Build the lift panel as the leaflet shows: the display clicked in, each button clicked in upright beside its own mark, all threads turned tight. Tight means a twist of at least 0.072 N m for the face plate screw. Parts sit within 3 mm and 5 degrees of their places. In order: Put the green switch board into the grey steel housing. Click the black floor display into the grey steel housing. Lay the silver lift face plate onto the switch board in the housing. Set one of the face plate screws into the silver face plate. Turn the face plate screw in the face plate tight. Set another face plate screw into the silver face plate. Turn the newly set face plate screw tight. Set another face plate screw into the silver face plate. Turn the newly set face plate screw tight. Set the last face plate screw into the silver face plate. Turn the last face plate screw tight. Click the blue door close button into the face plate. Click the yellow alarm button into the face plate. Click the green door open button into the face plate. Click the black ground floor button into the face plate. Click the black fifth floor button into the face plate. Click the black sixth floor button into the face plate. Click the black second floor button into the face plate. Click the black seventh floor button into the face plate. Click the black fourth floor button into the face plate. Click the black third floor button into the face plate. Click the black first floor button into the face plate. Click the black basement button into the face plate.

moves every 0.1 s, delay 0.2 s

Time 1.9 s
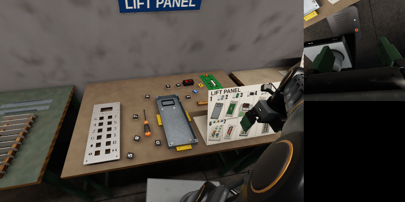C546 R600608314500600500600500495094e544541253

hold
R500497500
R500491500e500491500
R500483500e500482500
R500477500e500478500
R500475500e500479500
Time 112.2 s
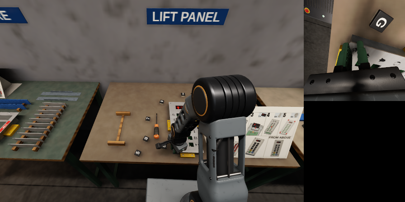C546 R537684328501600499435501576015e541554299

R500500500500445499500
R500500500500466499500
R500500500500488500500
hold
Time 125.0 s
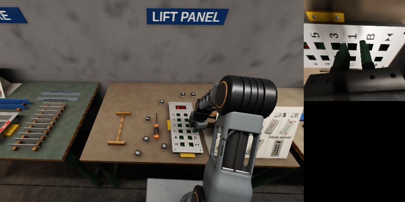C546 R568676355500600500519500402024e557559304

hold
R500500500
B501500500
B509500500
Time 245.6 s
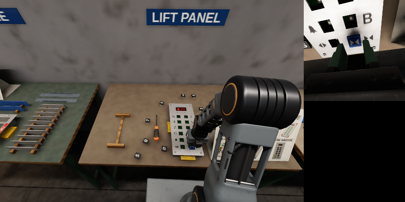C546 R561676331500600500600500496036e554551294

B531500498
B519500499
hold
B501500500
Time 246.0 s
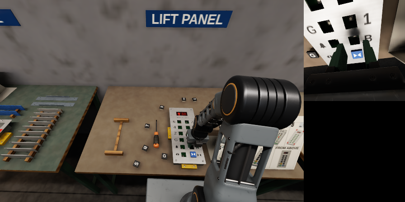C546 R561676331500600500600500496036e554551292

B502500500
B503500500
B504500500
B505500500
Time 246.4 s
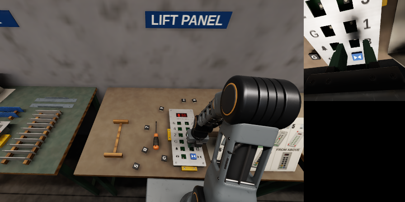C546 R561676331500600500600500496036e554551293

B506500500
B507500500
B508500500
B508500500
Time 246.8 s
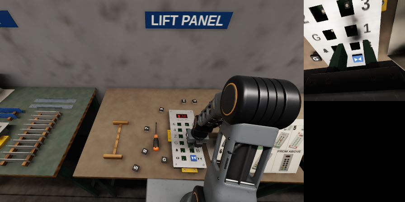C546 R561676331500600500600500496036e554551293

B509500500
B509500500
B510500499
B510500499
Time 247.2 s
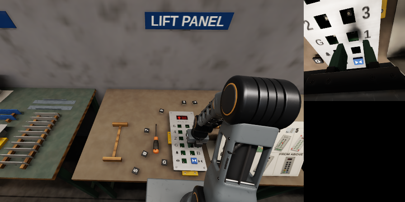C546 R561676331500600500600500496036e554551293

B511500499
B511500500
B510500500
B510500500
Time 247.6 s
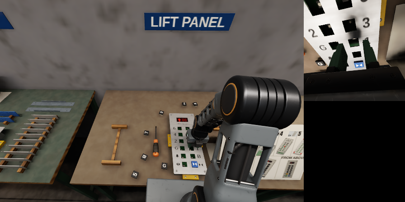C546 R561676331500600500600500496036e554551293

B511500500
B510500500
B510500499
B509500499
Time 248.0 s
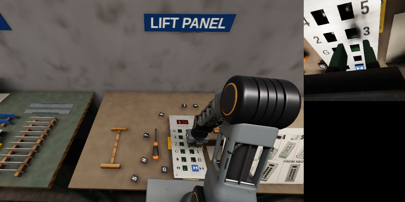C546 R561676331500600500600500496036e554551293

B509500500
B508500500
B507500500
B507500500
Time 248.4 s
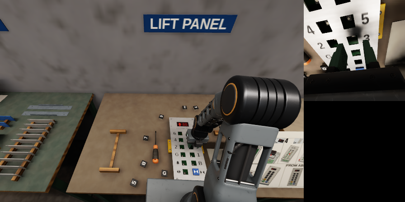C546 R561676331500600500600500496036e554551293

B506500500
B505500500
B504500500
hold
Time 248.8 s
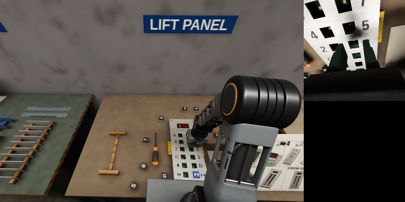C546 R561676331500600500600500496036e554551293

B502500500
hold
hold
hold
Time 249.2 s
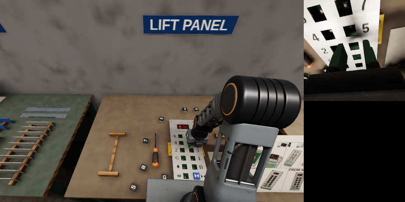C546 R561676331500600500600500496036e554551293

B501500500
hold
B502500500
B503500500
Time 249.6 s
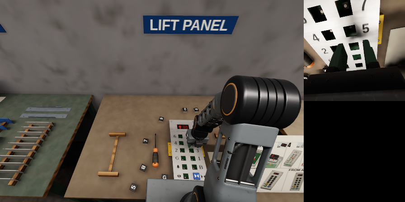C546 R561676331500600500600500496036e554551293

B504500500
B504500500
B504500500
B504500500
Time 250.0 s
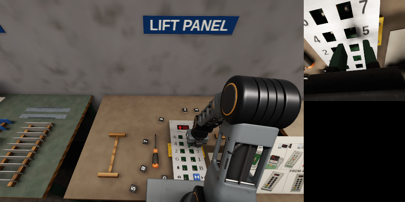C546 R561676331500600500600500496036e554551293

B504500499
B505500499
B505500500
B505500500
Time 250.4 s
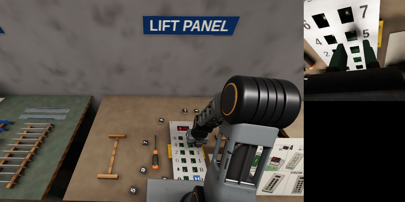C546 R561676331500600500600500496036e554551293

B505500500
B505500500
B505500500
B506500500
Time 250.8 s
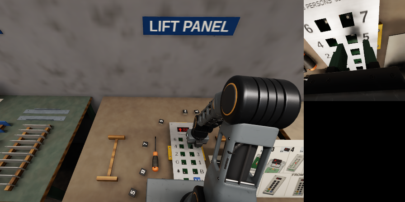C546 R561676331500600500600500496036e554551293

B506500500
B505500500
B504500500
B504500500
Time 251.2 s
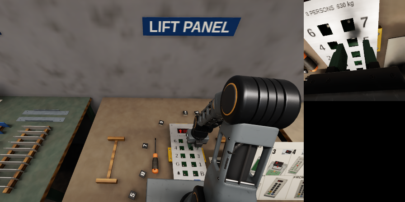C546 R561676331500600500600500496036e554551293

B504500500
B504500500
B504500500
B503500499
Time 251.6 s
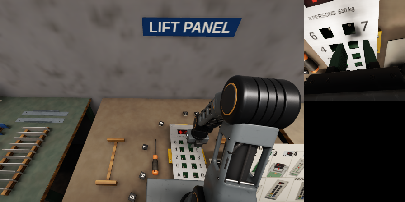C546 R561676331500600500600500496036e554551293

B502500499
B502500500
hold
B501500500
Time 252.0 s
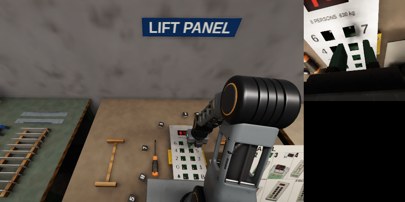C546 R561676331500600500600500496036e554551293

hold
hold
R508500506500500500510
R518500514500499500500
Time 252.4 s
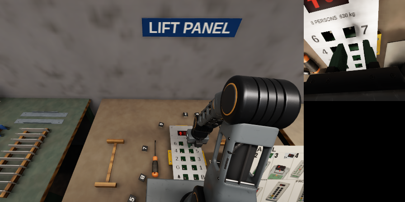C546 R561676331500600500600500496036e554551293

R530501525500498500500
R540502533500498500500
R545502536500498500500
R546501537500498500500
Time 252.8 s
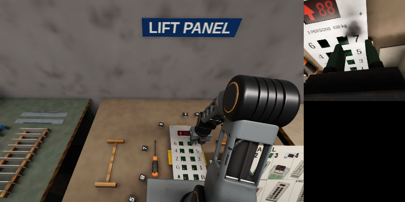C546 R570677339499600500600501498046e560555298

R546501538500498499500
R546502537500498499500
R546502537501498499500
R547501538501498500500
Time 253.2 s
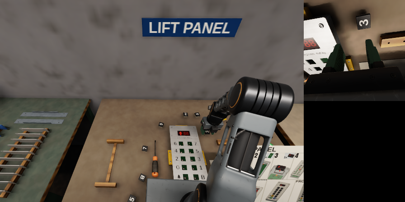C546 R590677355499600500600501501046e570564306

R546501538500498500500
R546502538500498499500
R545502537500497499500
R543501535
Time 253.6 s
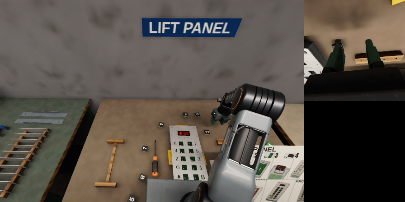C546 R611678371499600500600501504046e579578314

R534501528501499500500
R522501518501499499500
R510500509501499499500
hold
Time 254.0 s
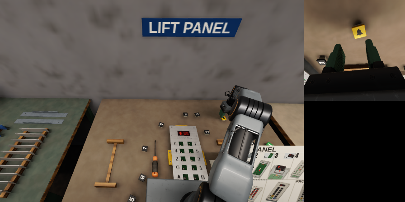C546 R627679384499600500600501507046e586596319

R500500501
hold
R500502500500499500500
R498512500500496500500
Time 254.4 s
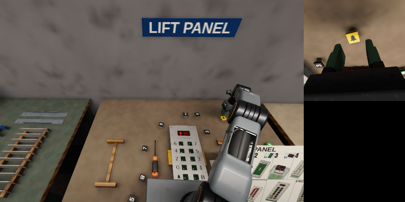C546 R629679386499600500600501508046e587597320

R497522500500493500500
R498524500500494500500
R499520500500497500500
R499514500
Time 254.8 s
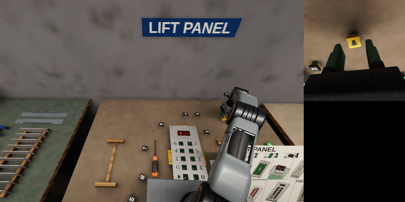C546 R628686386499600500599501515046e587601321

R499509500
hold
hold
hold
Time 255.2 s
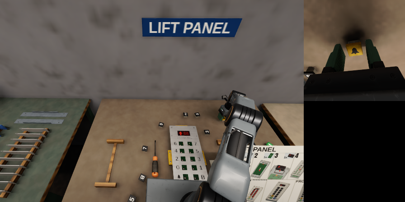C546 R628691386499600500599501516046e587603321

R500500500500500500460
R501500500500500500460
R500500500500500500460
R500500500
R500500500500500500460
hold
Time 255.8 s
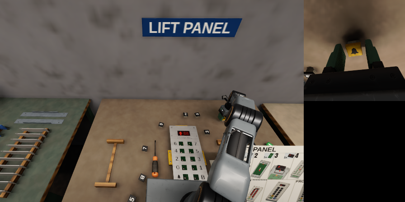C546 R628691386499600500599501516035e587603321

R500500500
hold
R500495500
R500485500500500499500
R497475497
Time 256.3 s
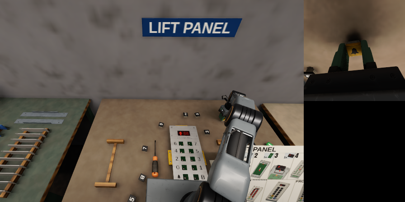C546 R628691386499600500599501516029e587603321

R490468493
R479470486
R465481477
R456491470
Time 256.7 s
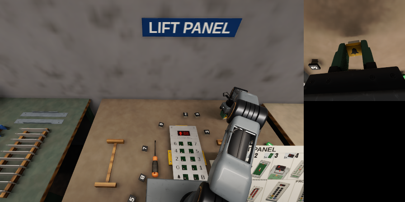C546 R625679384500600500599499516029e584589318

R452495467
R451497466
R451498466
R451498466
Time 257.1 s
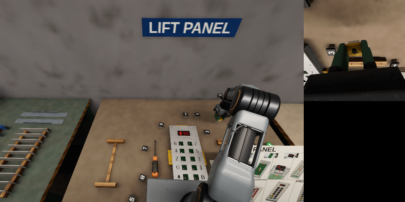C546 R606675371501600500599499516029e574570311

R451498466
R451498466
R452498467
R459499472
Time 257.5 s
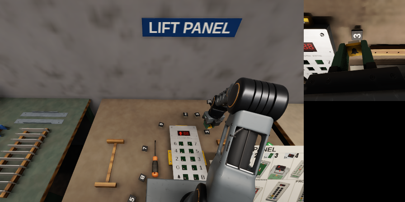C546 R584674356501600500599499516029e563559302

R470499480
R483500489
R493500496
hold
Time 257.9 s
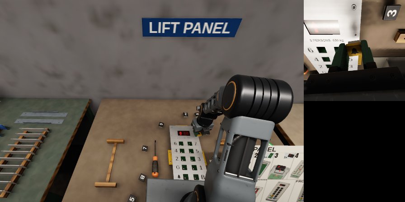C546 R569673345501600500599499516029e557554297

R500500500
hold
B496500500
B485500501
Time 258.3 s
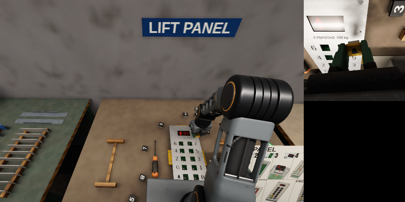C546 R568673345500600500599500516029e556554297

B470500501
B457500502
B448500503
B446500503
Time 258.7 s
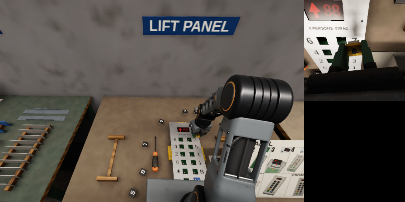C546 R568673345500600500599500516029e556554297

B450500503
B457500502
B470500502
B487500501
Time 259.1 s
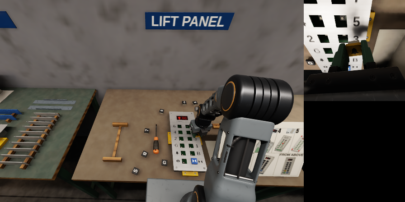C546 R568673345500600500599500516029e556554298

hold
hold
hold
hold
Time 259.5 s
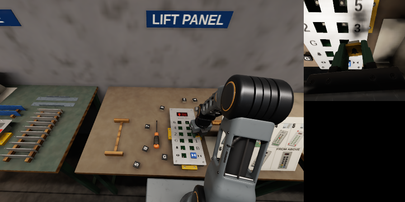C546 R568673345500600500599500516029e556554297

hold
R491501494500503500500
R479503486500506500500
R464505476500509500500
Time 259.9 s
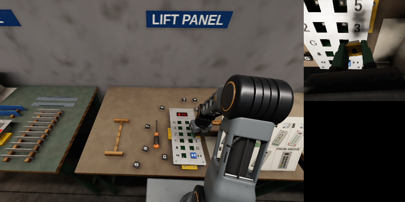C546 R566674344500600500599500514029e555553297

R455506471500512500500
R461505474500511500500
R474504482500507501500
R487502491
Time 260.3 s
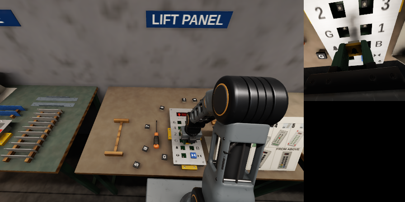C546 R550676333501600500600499499029e548551293

R496500497500501501500
R499500500
hold
hold
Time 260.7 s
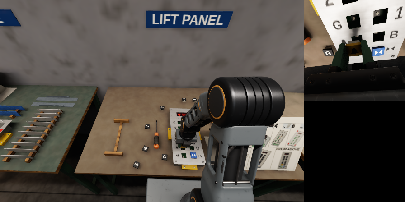C546 R547676331500600500600500496029e547550293

hold
R500495500
R497491501
R480493508
R462498517
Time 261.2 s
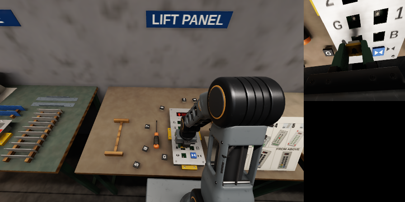C546 R546675331500600500600500496029e546549291

R450501522
R445502524
R443501524
R443501524
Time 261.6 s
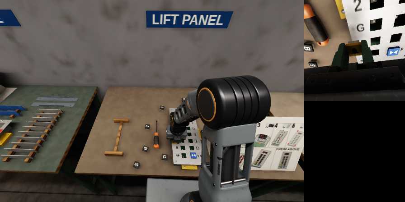C546 R530674339501600500600499496029e537553295

R444501524
R447501523
R458501518
R471501512
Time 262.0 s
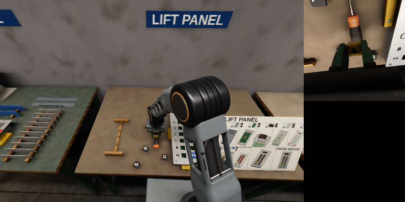C546 R505675349501600500600499496029e525559301

R486500506
R496500502
hold
hold
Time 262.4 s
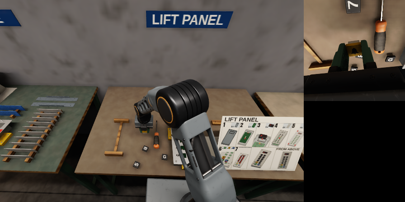C546 R495675354500600500600500496029e521562303

R501509500
R501518500
R500524501
R500524501
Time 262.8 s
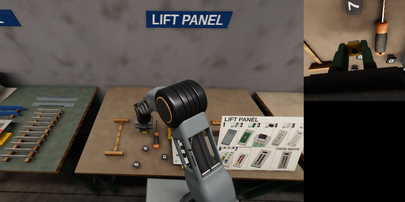C546 R495679354500600500600500496029e521564305

R500517500
R500510500
R500506500
R500505500
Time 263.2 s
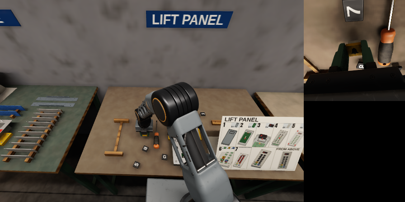C546 R495687354500600500600500496029e519569308

R500505500
R500505500
R500504500
R500503500
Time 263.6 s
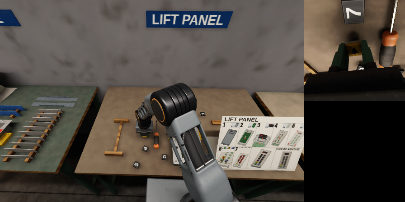C546 R495689354500600500600500496029e518570309

hold
hold
R500500500
hold
R500500500500500500517
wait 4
